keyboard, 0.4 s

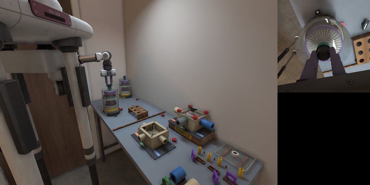R -242 243 977, 0 100 0, 89 0 45, 24. Base. Camera 491, -1 31 95, 100 2 0

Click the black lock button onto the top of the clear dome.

> f7 w1 e1 x24
